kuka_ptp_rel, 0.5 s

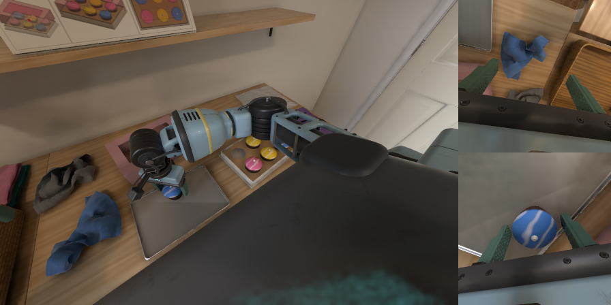R joints 95 17 -87 97 -104 90 -55, 444 -23 39, 0 0 -100, 71 70 0, 81. L joints 126 57 -87 114 105 -101 60, 422 270 256, 0 0 -100, -1 100 0, 110. Torso joints 459. Base. Head -35 50. Camera 144 -44 511, 53 -37 -77, -57 -82 0

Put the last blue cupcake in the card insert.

R: GRIP(76.8)
